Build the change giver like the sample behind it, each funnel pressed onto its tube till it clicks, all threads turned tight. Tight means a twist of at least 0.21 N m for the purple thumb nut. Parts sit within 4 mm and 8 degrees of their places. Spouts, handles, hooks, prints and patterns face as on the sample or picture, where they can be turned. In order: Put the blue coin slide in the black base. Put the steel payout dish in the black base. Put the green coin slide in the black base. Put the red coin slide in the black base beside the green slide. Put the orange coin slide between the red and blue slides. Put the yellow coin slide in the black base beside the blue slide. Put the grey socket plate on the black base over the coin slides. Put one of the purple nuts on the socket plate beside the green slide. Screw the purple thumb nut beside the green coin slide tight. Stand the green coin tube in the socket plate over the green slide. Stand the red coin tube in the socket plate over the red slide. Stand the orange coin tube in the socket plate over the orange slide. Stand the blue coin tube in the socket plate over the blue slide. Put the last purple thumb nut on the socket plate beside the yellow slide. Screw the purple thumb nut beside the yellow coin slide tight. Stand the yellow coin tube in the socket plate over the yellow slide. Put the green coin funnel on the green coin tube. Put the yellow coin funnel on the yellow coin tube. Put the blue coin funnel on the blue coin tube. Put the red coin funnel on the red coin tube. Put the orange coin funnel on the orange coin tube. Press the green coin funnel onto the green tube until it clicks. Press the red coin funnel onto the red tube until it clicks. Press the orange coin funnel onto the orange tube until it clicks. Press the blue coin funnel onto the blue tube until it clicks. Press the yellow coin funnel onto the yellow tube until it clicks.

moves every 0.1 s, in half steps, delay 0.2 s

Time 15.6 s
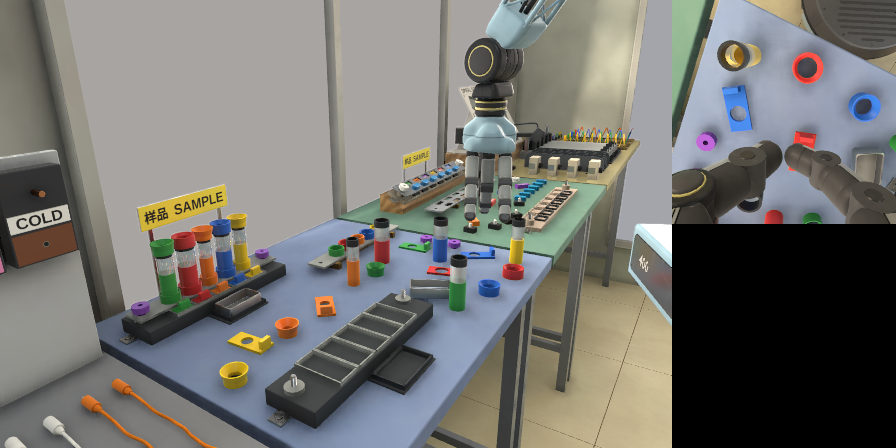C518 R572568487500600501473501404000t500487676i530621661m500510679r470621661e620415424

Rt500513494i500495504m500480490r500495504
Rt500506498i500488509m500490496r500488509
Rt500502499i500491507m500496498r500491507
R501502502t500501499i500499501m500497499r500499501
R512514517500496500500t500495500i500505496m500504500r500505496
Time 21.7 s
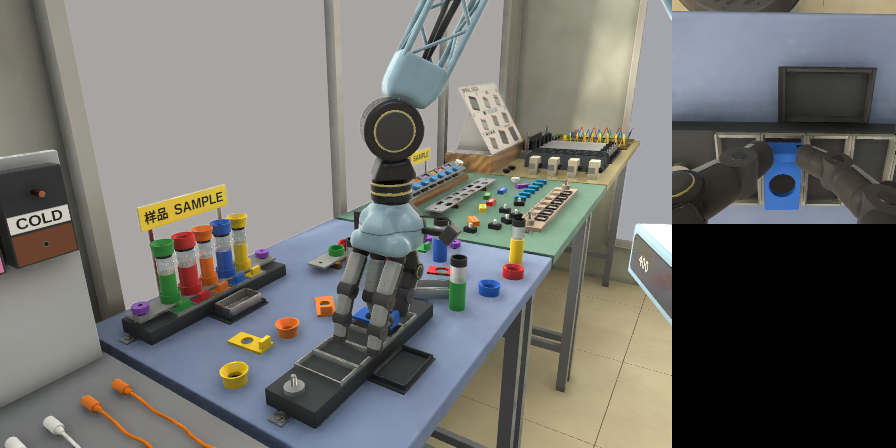C518 R518590416501600499437500422015t500480675i530596676m500519678r470594676e580422416

R500502502500498500500
R498506501500496500500
R498512501
R500516502
R500518500
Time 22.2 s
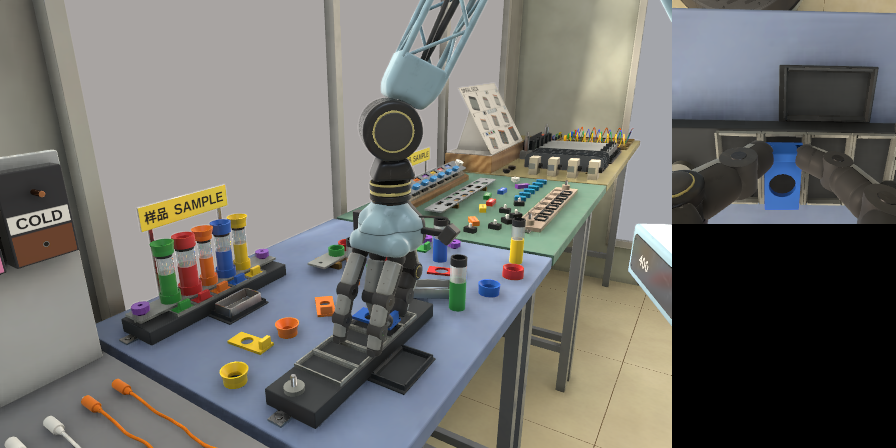C518 R517590417502600499438500422015t500480675i530596676m500519678r470594676e579423416

R500516500
R500510500
hold
hold
R502502500t500510497m500483494
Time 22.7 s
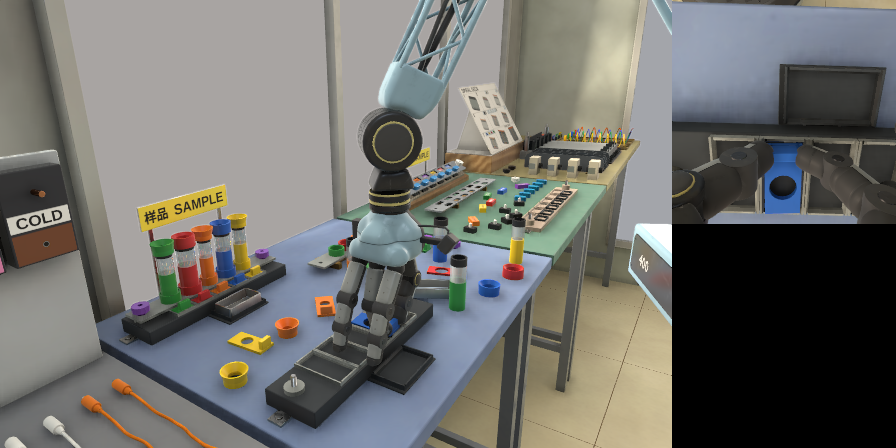C518 R517593417502600499439500421015t500480675i530596676m500519678r470594676e576424417

R502502499500502500500t500499500m500499500
Rm500501500
Rt500499500
R502502500t500499500
Rt500498500m500501500
Rt500493500i500502499m500505500r500502499
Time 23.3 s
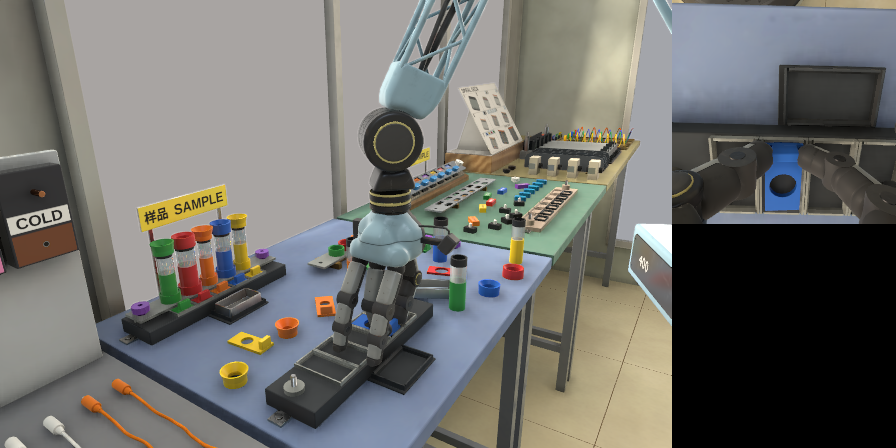C518 R517593417502600500438501421017t500480675i530596676m500521678r470594676e576424416

R502498500t500488501i500515492m500510500r500515492
R501478502500502500500t500483501i500517490m500515500r500517491
R506450510500508500500t500483501i500516490m500519500r500517490
R515426531500524500500t500487500i500511492m500513500r500515489
R526416554500540500500t500489500i500512491m500510500r500514490
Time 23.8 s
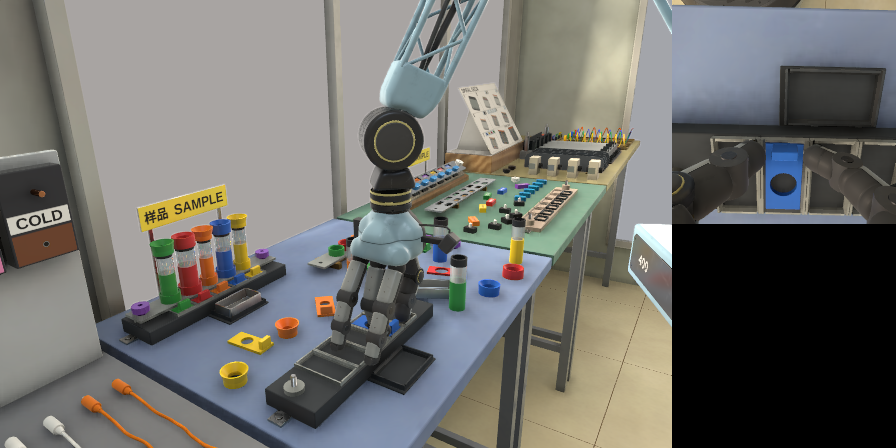C518 R517592417502600499438501422035t500470675i530607670m500529678r470605671e578424416

R536420577500556500500t500490500i500510492m500508500
R545432592500568500500t500489500m500509500r500506495
R549446601500574498500t500488500m500511500
R550456603500576498500t500487500m500511500r500501499
R551468601502578499500t500487500m500512500
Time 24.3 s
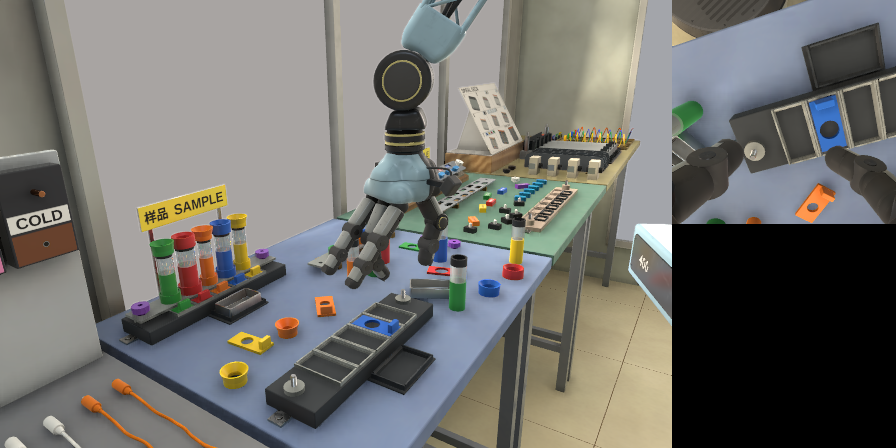C518 R525573431500600499413500451069t500453676i530623658m500546678r470623658e597415410

R550484599502576499500t500491500
R542514587502564499500
R532544570500550500500
R520566544500532500500e468522554
R513574524502518499500e462524554
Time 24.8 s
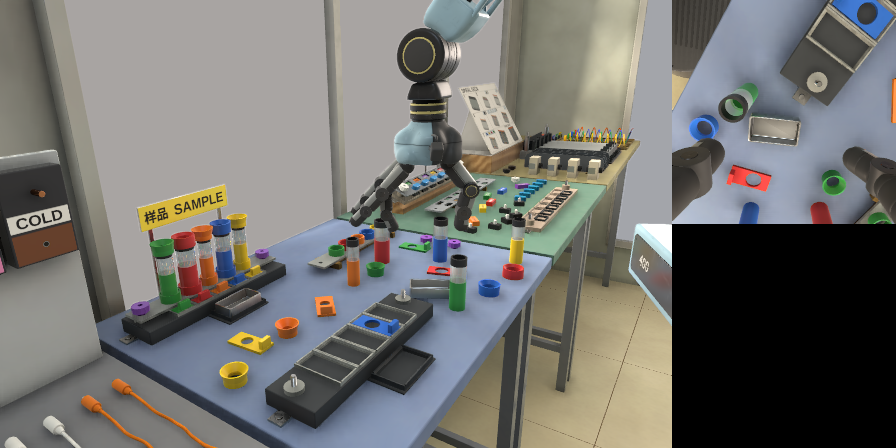C518 R538567456500600499401501514098t500438676i530624658m500560678r470625657e603413410

R504576507e457526549
R500572502502502500500e454526542
R498566500
R500556500
R500536498
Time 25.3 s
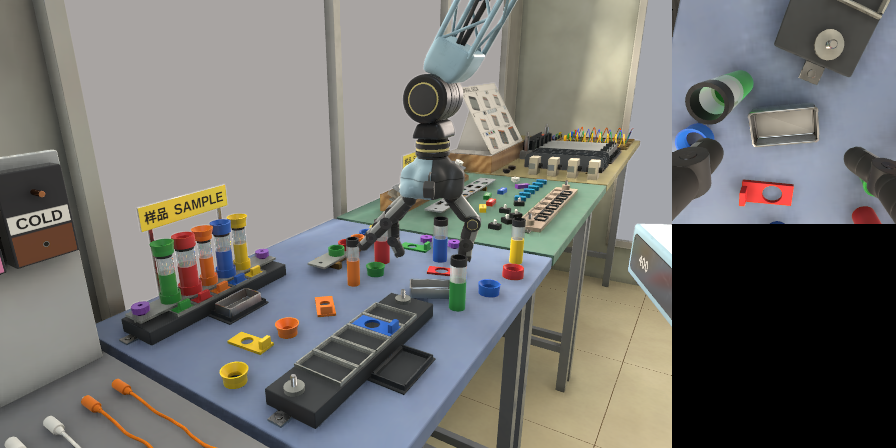C518 R541583462501600499405501530099t500438676i530624658m500560678r470625657e593420424

hold
hold
hold
R500508500t500504500m500497500
R502518500500498500500t500507500m500494500
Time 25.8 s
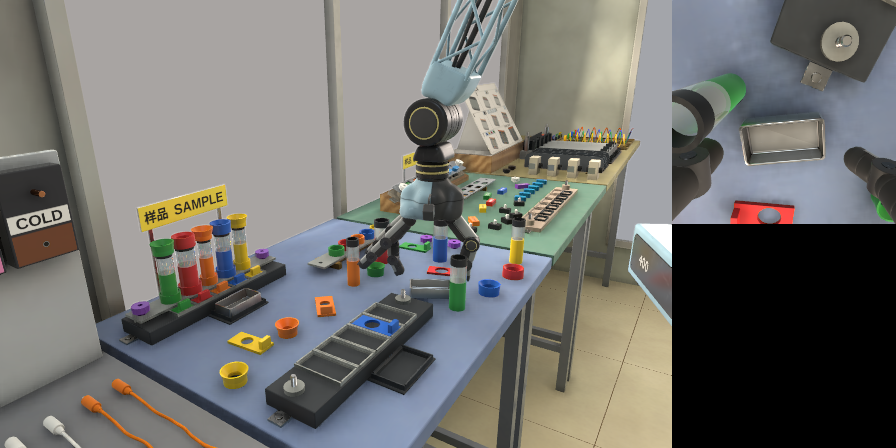C518 R541593462501600500405501530099t500438676i530624658m500561678r470625657e588423428

R502526500
R500528500t500503500m500494500
R500526500m500494500
R500520500m500495500
R500510500t500502500m500495500
